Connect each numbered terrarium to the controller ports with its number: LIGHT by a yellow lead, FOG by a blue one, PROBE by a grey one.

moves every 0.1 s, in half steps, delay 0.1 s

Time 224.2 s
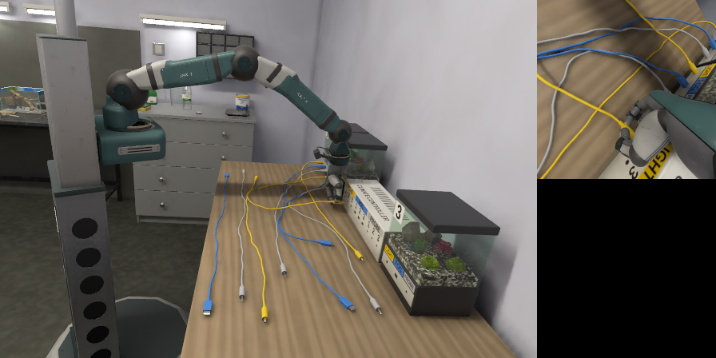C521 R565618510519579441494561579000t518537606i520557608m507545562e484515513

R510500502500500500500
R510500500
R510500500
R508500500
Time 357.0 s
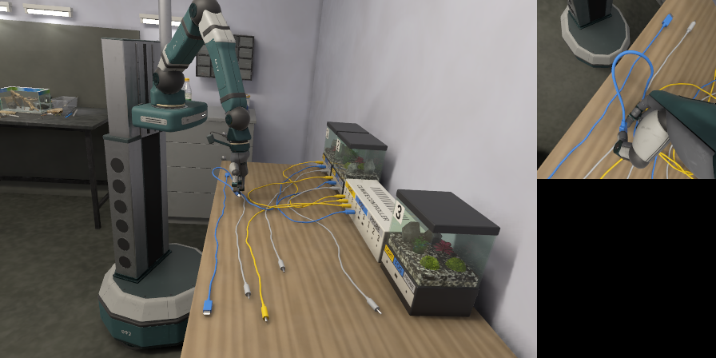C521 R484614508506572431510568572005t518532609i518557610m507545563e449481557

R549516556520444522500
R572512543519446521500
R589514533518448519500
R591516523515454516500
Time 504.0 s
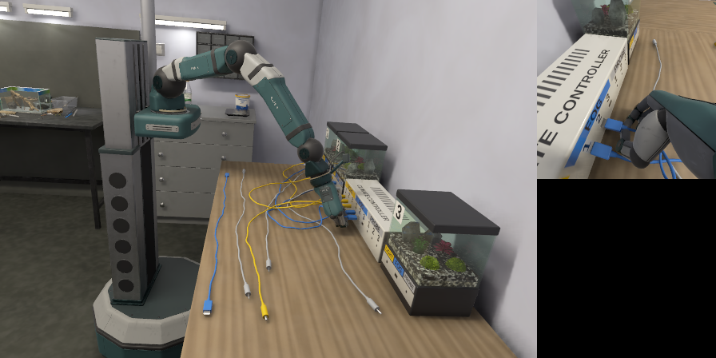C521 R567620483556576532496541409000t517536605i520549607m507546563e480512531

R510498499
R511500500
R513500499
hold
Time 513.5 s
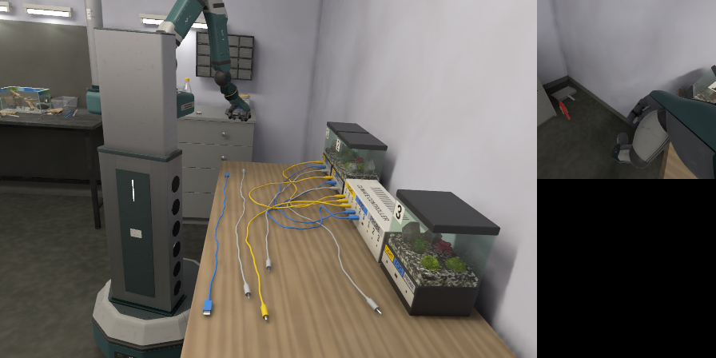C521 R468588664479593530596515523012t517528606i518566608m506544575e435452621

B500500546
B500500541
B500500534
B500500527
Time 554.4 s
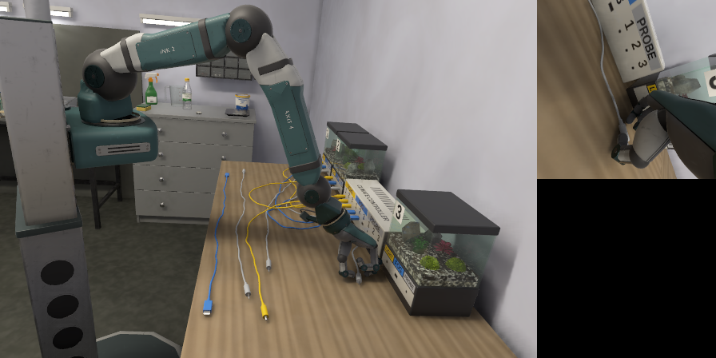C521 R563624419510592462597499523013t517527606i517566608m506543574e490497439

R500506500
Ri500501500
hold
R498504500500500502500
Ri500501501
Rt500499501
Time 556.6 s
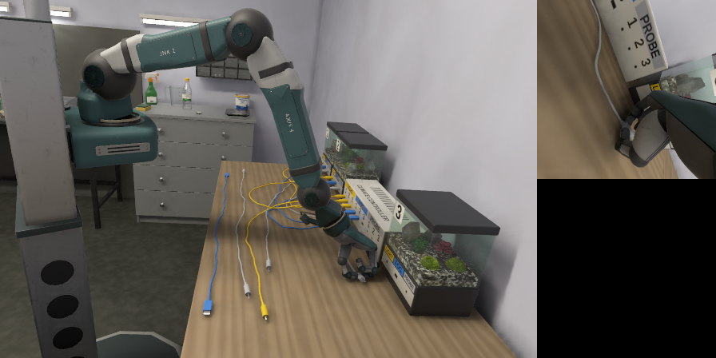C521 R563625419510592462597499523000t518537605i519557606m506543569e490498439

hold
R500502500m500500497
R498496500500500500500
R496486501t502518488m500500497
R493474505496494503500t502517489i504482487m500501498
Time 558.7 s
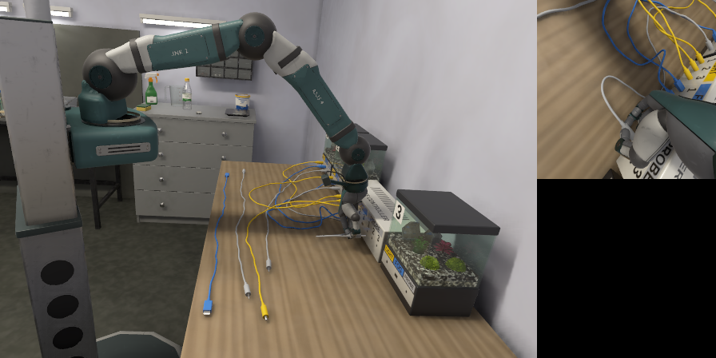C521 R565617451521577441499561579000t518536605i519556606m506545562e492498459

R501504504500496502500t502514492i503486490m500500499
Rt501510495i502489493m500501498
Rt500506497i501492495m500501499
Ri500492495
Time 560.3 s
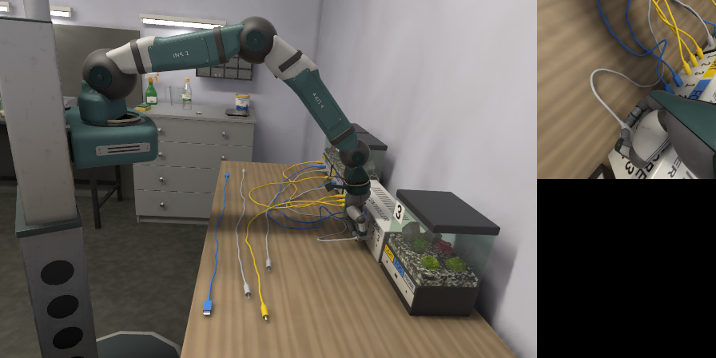C521 R571618451528575441504561579000t518535605i519557606m506545562e493500459

R508498500500500498500t500510496i502488494m500500501
Rt500513494i503486492
Rt500515493i503484491
Rt500518490i501483488
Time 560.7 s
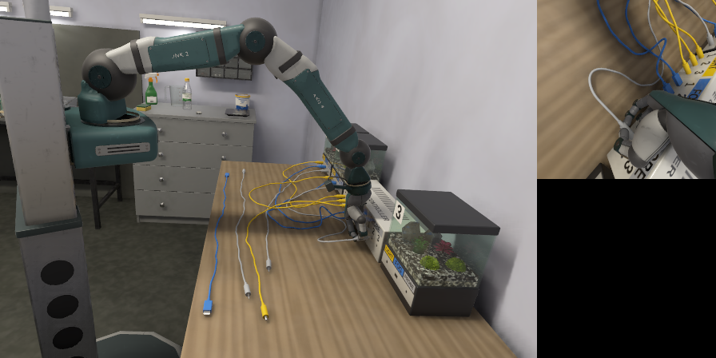C521 R571618451529575441504561579000t519535605i521555606m506545563e493500459

Rt501520488i503481486
Rt502522487i505479484
Rt501522487
R506498501
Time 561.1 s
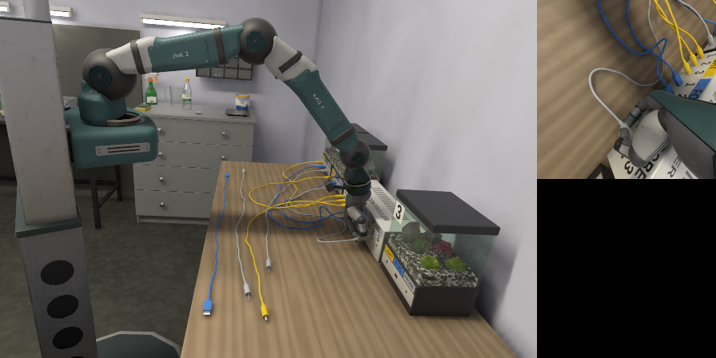C521 R571618451529575441504561579000t519536605i519556607m506545563e493500459

hold
R502500500
hold
hold
R504500501
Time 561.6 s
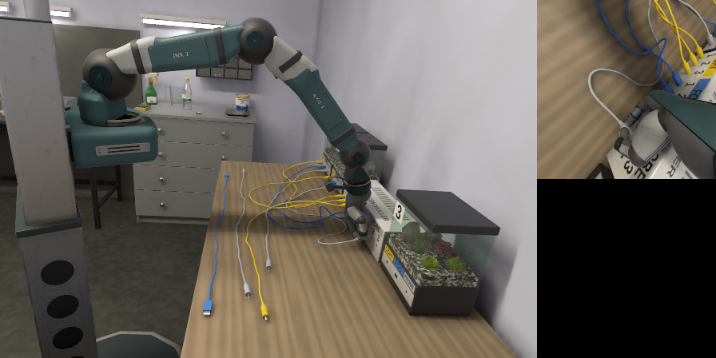C521 R571618451529575441504561579000t519536605i519556607m506545563e493500459

R506500501
hold
hold
R502496500
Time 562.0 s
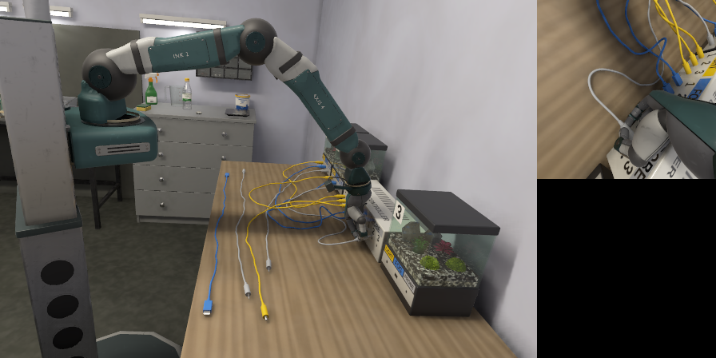C521 R571618452529575441504561579000t520536605i519556607m506545563e493501459

R504496499
hold
hold
R506498499
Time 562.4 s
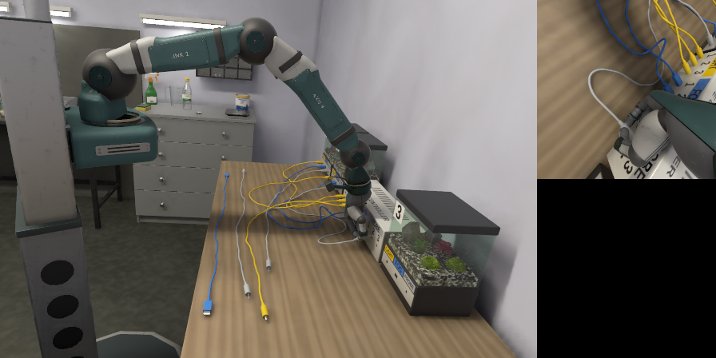C521 R571618451529575441504561579000t519536605i519556607m506545563e493500459

hold
hold
R504498497
hold
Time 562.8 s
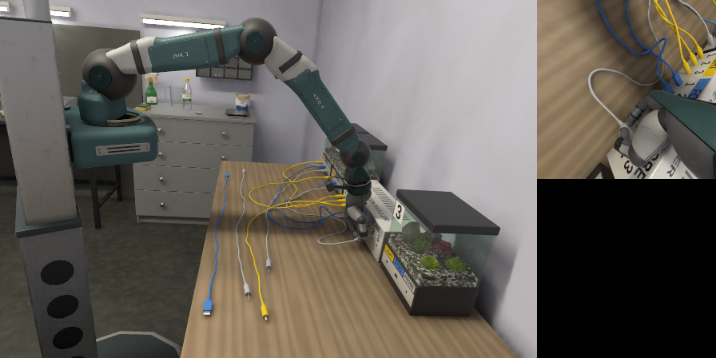C521 R571618451529575441504561579000t519536605i519556607m506545563e493500459

hold
R506500501
hold
hold
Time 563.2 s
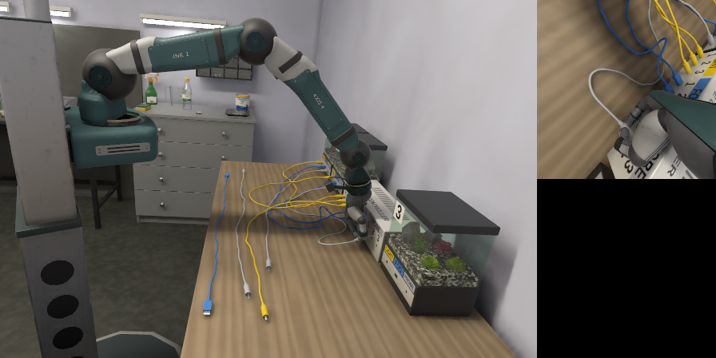C521 R571618451529575441504561579000t519536605i519556607m506545563e493501459

R504500497
R502500500t500521487i505479482
R504498501
hold
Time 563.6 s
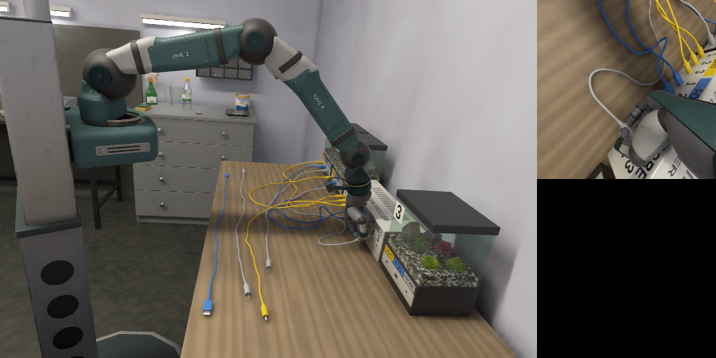C521 R571618451529575441504561579000t519536605i519556607m506545563e493500459

R506500501
hold
hold
R502500502
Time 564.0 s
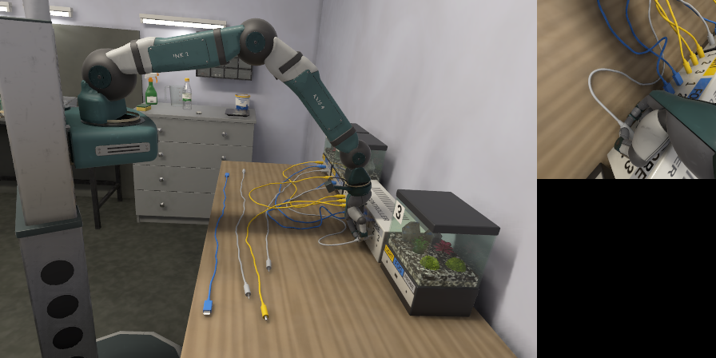C521 R571618451529575441504561579000t519536605i519556607m506545563e493501459

hold
R504500501
hold
R506500499
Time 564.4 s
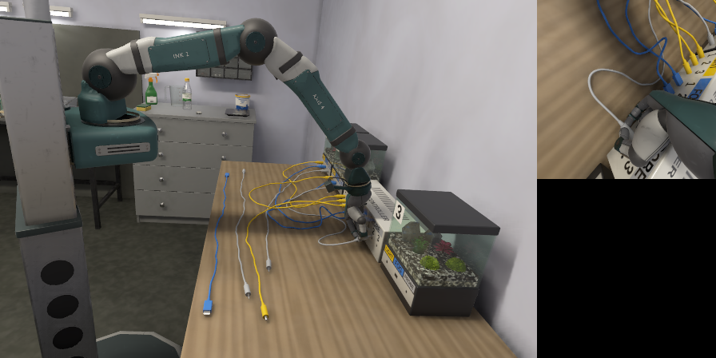C521 R571618451529575441504561579000t519536605i519556607m506545563e493501459

R508500500
R504500501
R502498502
hold
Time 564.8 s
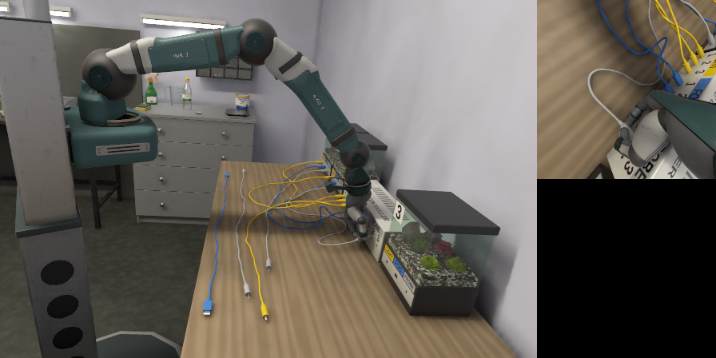C521 R571618451529575441504561579000t519536605i519556607m506545563e493501459

hold
R506498499
R508498500
hold
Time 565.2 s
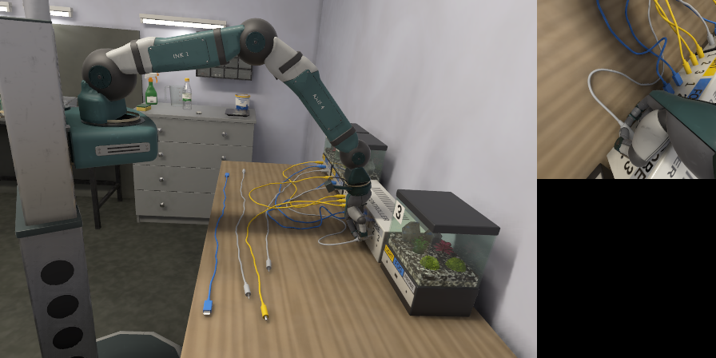C521 R571618451529575441504561579000t519536605i519556607m506545563e493501459

R505498503
R504496501
R504496499
R506498497t499520487i505478482
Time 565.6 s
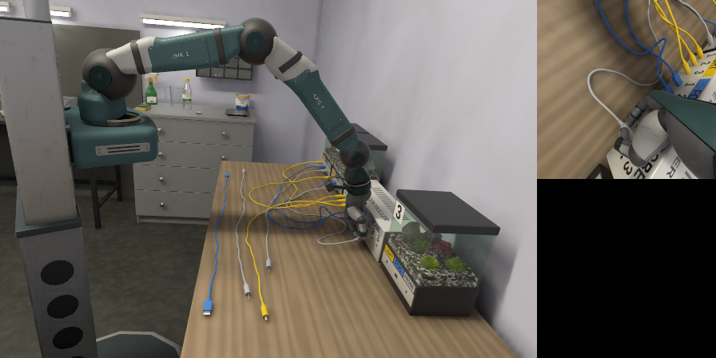C521 R571618452529575441504561579000t519536605i519556607m506545563e493501459

hold
hold
R504496501
R502494502
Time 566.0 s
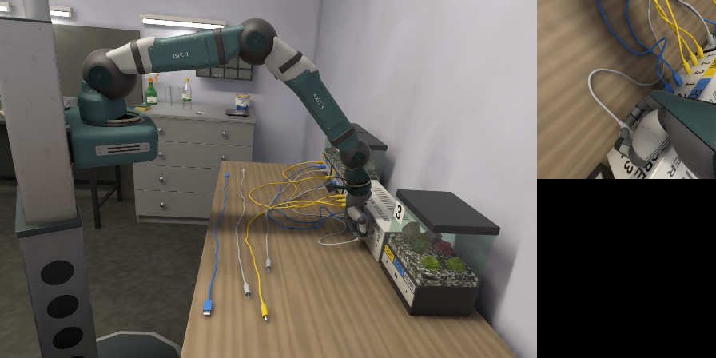C521 R571618451529575441504561579000t519536605i519556607m506545563e493501459

hold
R502496502
R500498500
R502498498
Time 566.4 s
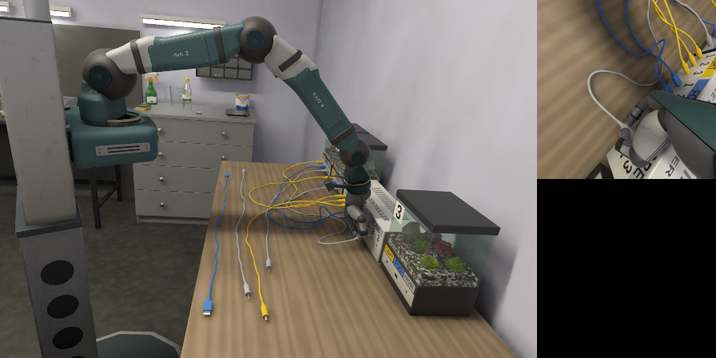C521 R571617452529575441504561579000t518536605i519556607m506545563e493500459

R501500496
R501502494t502520489
hold
R500500498
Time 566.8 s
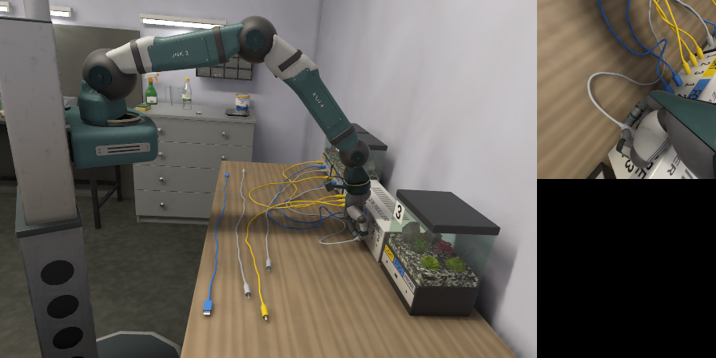C521 R571617451529575441504561579000t516537605i519556607m506545563e493500459

R500502500
hold
R504500499t503518490i505479482
Rt502514493i504482485m500500499
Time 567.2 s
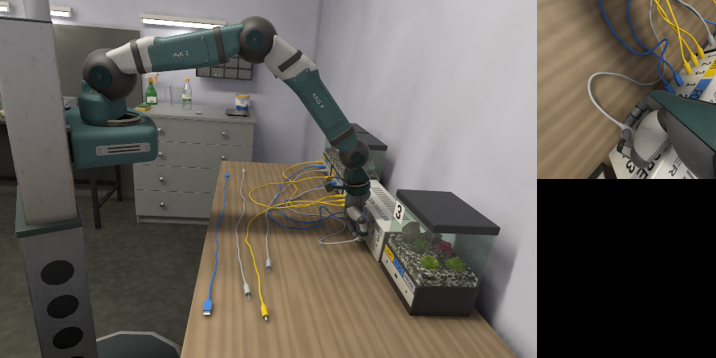C521 R571618451529575441504561579000t515537605i519556607m506545563e493500459

R504500501t502516492i504481484
R504500501t503519490i505479482
Rt503520489i505478481
R500500500m500500501
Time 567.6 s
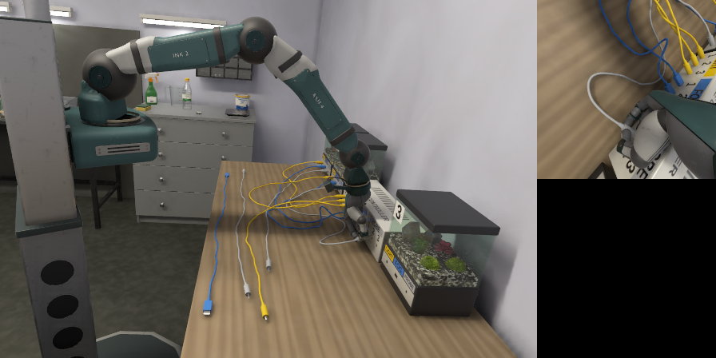C521 R571618451529575441504561579000t515537605i519556607m506545562e493500459

R502502500
R500504500t504520489
R498504502
R502502502
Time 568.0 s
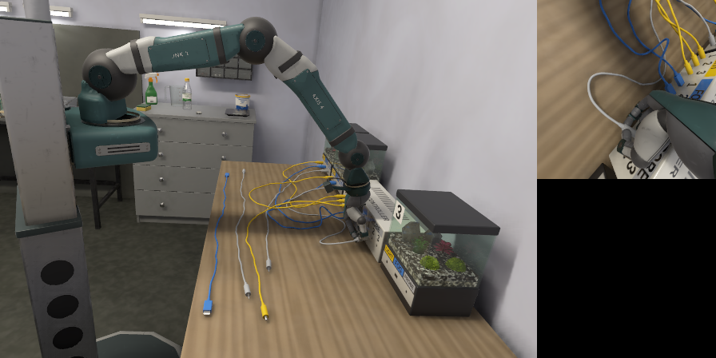C521 R571618451529575441504561579000t515537605i519556607m506545563e493500459

R504500499t503516492i504481484m500500499
Rt503512495i504484487m500501499
R504498499t503513495
Rt503515493i504482485
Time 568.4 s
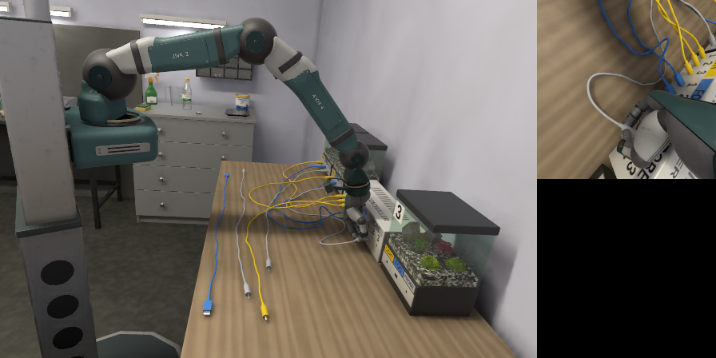C521 R571618451529575441504561579000t515536605i519556607m506545562e493500459

R502500502t504518491i505480483m500500501
R500500502t504521489i505478481
R500500502
R498502502t504520489
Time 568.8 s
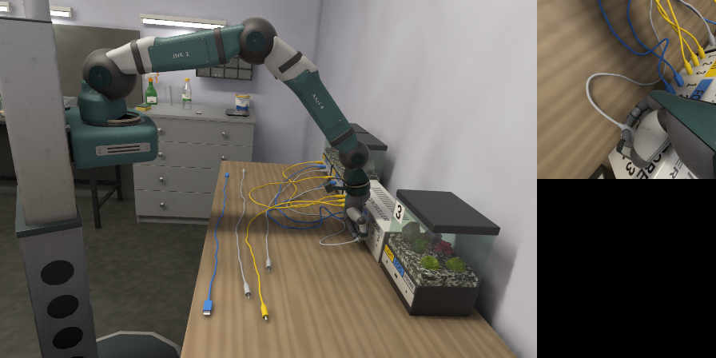C521 R571618451529575441504561579000t515536605i519555607m506546563e493500459

R498502502
R500500502t504519491i504480482
R504500501t504515494i504482486m500500499
Rt503511496i503485488m500500498
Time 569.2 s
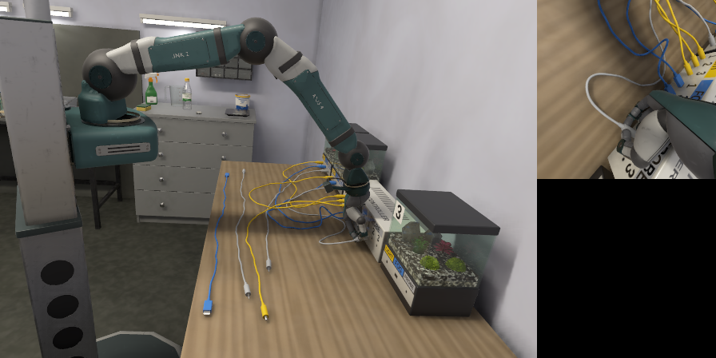C521 R571618452529575441504561579000t515536605i519556607m506546563e493500459

R506500499t503509497i503486489
R504498499t503513495i503485488m500499500
R504498499t503516493i504483486
Rt503519490i505481484m500500501
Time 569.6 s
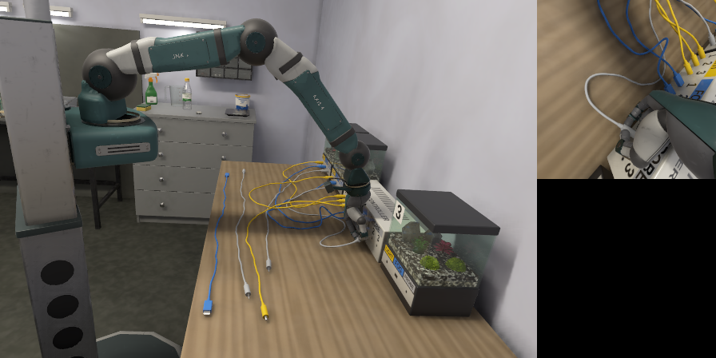C521 R571618452529575441504561579000t516535606i519555607m506545561e493501459

R506500499t504521488i505480482
Ri505479481
R508498500
R508498500500500500500
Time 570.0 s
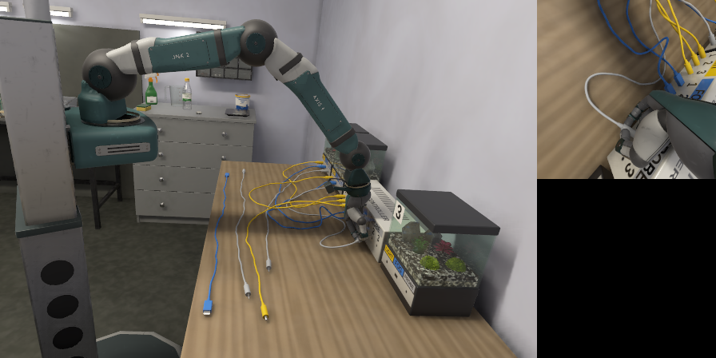C521 R571619452529575441504561579000t517536606i519555607m506545562e493501459

hold
R506498499
R508498498500498500500
hold
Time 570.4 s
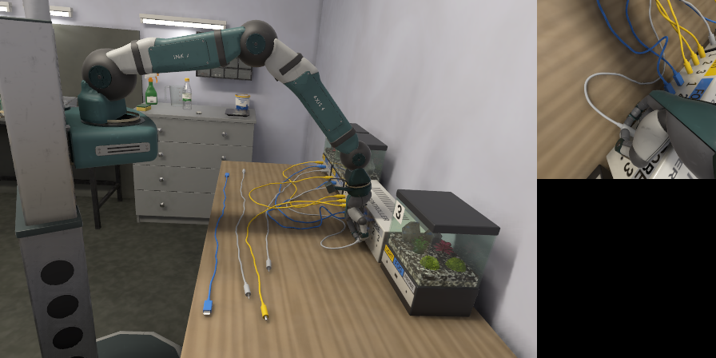C521 R572619452529575441504561579000t518536606i519555607m506545562e493502459

hold
R506498501
hold
hold
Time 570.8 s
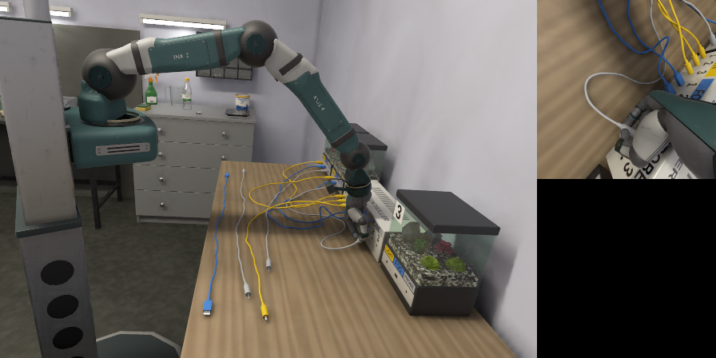C521 R572619452530575441503561579000t518536606i519555607m506545562e493502459

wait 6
R504498499
hold
R506498499
R504498499
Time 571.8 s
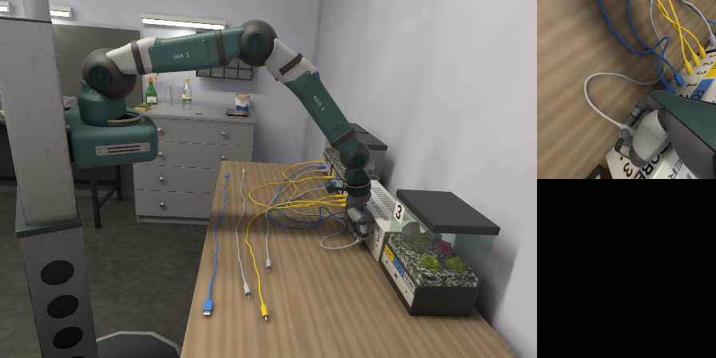C521 R572619452530575441503561579000t518536606i519555607m506545562e493501460

R502500500
hold
R500498500
R500496498
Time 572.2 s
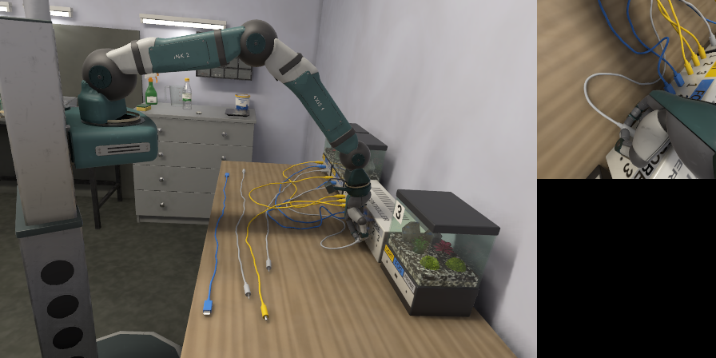C521 R572619452530575441503561579000t518536606i519555607m506545562e493501460

R502500498
hold
hold
hold
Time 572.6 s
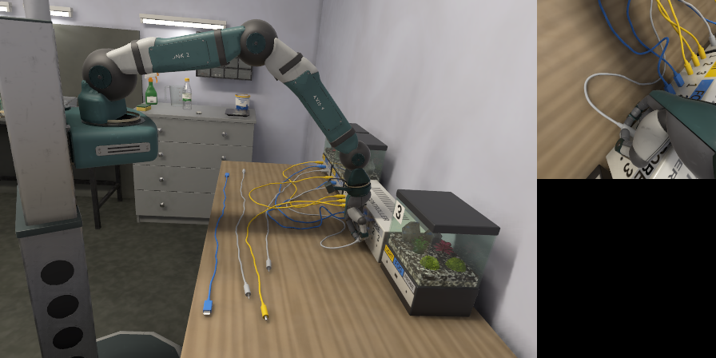C521 R572619452530575441503561579000t518536605i519555607m506545562e493501460

hold
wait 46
R504496499
R506494499500502500500
R504494499
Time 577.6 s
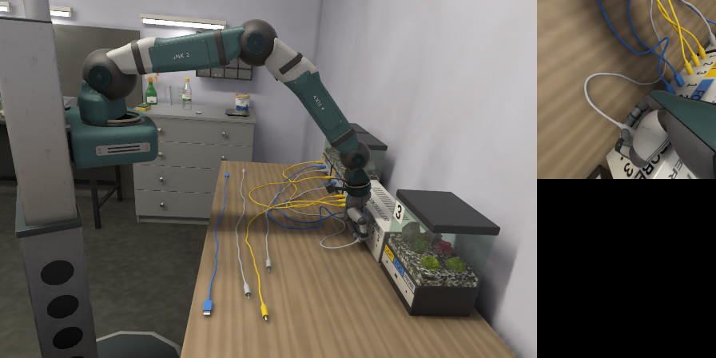C521 R572619452530575441503561579000t518536605i519555607m506545562e493501459

R502494498500502500500
hold
R504498499
hold
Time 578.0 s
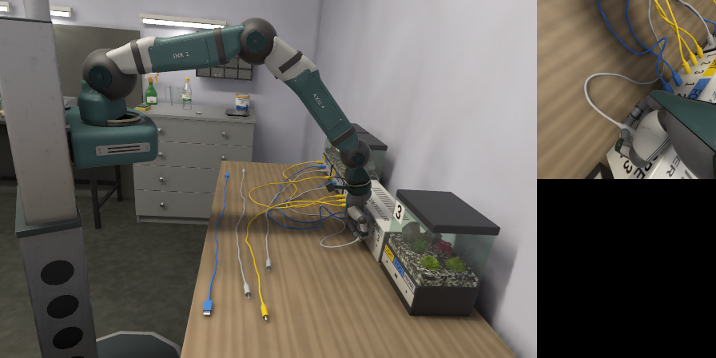C521 R572618451529575441504561579000t518536605i519555607m506545562e493500459

hold
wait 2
R498498498
R492498500
R487500498
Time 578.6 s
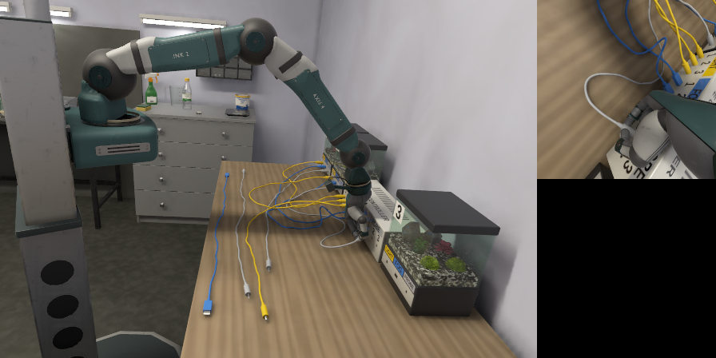C521 R571618451530575441504561579000t518536605i519555607m506545562e493500459

R485500499t503518492i504482485
Rt502514494i503485488m500500499
Rt502509497i503488491
Rt501508498i502489492
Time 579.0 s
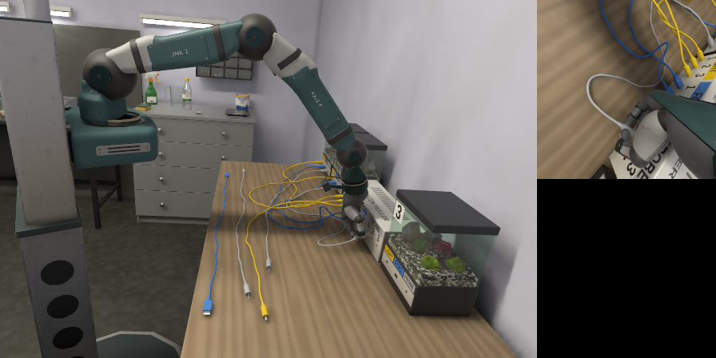C521 R569617451529575441504561579000t517536606i519555607m506545562e492498459

hold
hold
Rt502510496m500500501
R500500500500502502500
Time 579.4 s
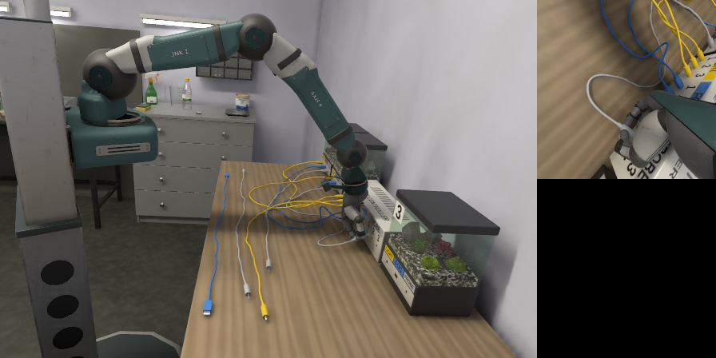C521 R569617451529575441504561579001t517534607i520555607m506545561e492498459

R500502500502510508500
R502506498505518513500
R506504497504514511500
R508502498501506504500
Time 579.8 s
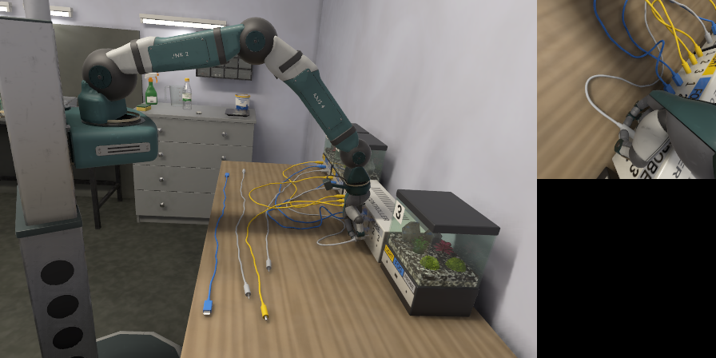C521 R569618451521577440507560580001t518534607i520555607m506545562e493501459

R511498502
R511500502
R508500500
R506500499
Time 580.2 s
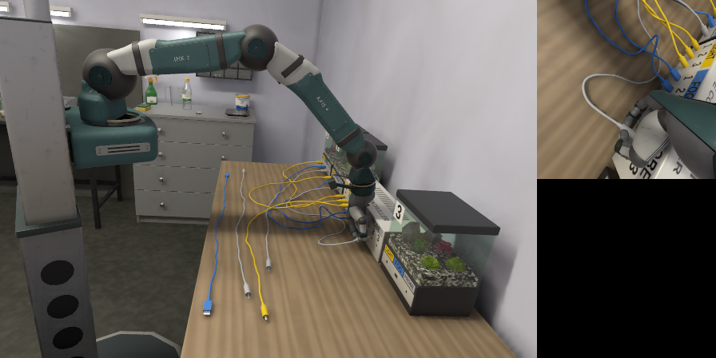C521 R571618451518578440508560580001t518534607i520555607m506545562e494504459

Rt501513494i502487491
R504498501t501516492i502486489
Rt502518490i503484487
Rt502520488i504482486
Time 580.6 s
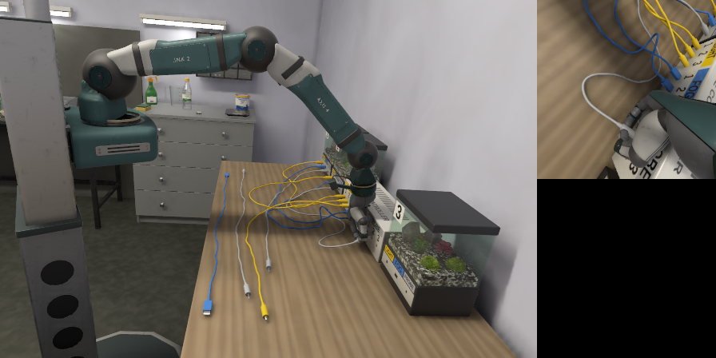C521 R571619451518578440508560580001t518534607i519555607m506545562e494505459

Rt503522487i505480484
Rt503522486i505480483
hold
Rt502522487
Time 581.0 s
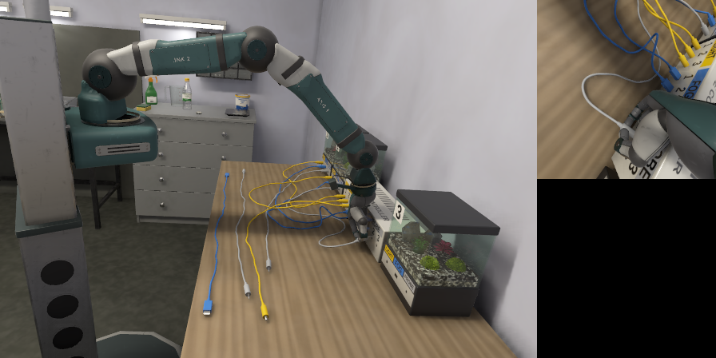C521 R571619451518578440508560580000t519536606i519555607m506545562e494504459

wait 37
Rt501521487
hold
hold
hold
hold
hold
hold
hold
hold
hold
hold
hold
hold
hold
hold
hold
hold
hold
hold
hold
hold
hold
hold
hold
hold
hold
hold
hold
hold
hold
hold
hold
hold
hold
hold
hold
hold
Rt500521487i505479482
hold
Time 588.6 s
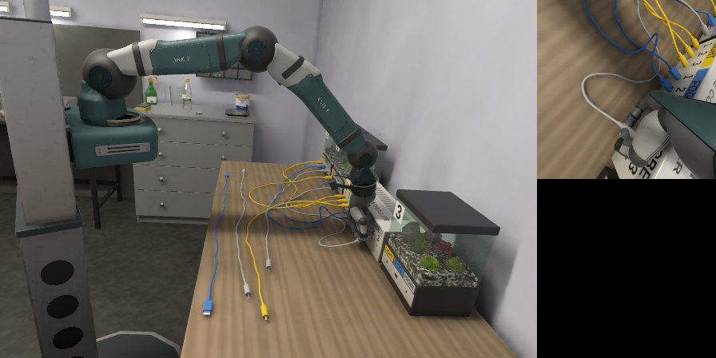C521 R571619451518578440508560580000t519536606i519555607m506545562e494504459

hold
hold
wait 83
R506500501
R508498500
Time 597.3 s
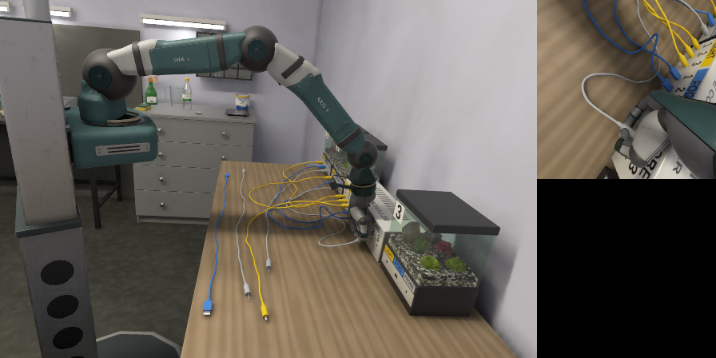C521 R571618451518578440508560580000t518536606i519555607m506545562e494504459

hold
R506498501500500502500
hold
R509498502
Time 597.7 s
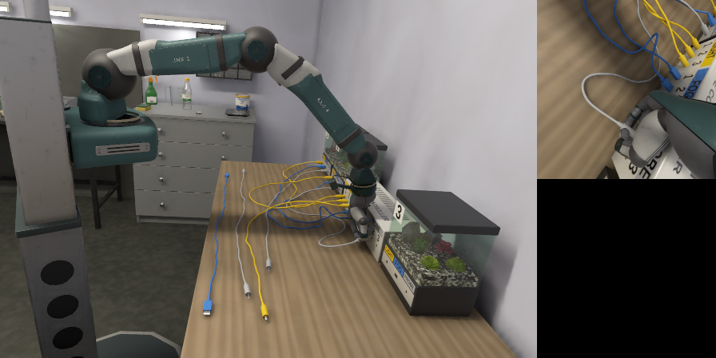C521 R571619451518578440507560580000t518536606i519555607m506545562e494505459

hold
hold
R500498500
R494498499
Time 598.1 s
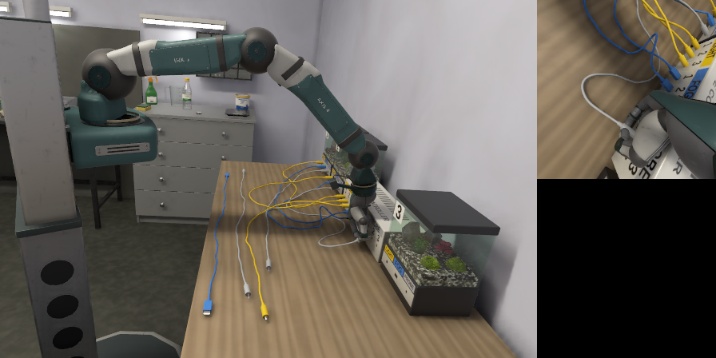C521 R571619451517578440507560580000t518536606i519555607m506545562e494505459

R490500500
R490500500t501519489i505480483
R494498499500500502500t501515493i504483487m500500499
Rt501511495i503485489
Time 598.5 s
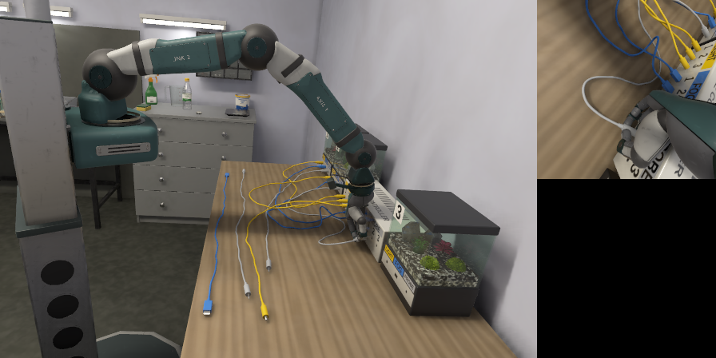C521 R570618451518578440507560580000t515537605i519556607m506545562e494503459

Rt502507498i503488492
hold
R498500500t503508497m500500501
hold
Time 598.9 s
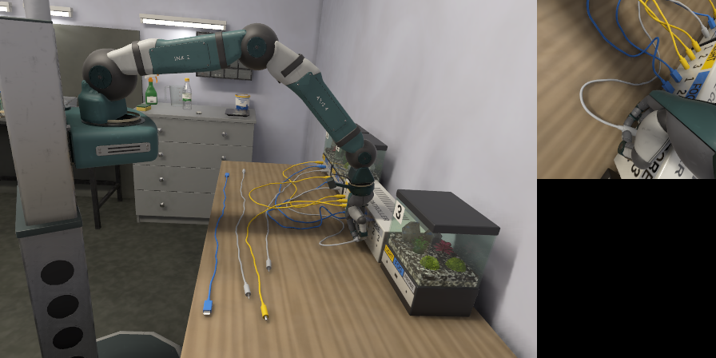C521 R569618451517578440507560580000t513535606i519555607m506545561e494503459

hold
hold
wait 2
R496500499
R487498498
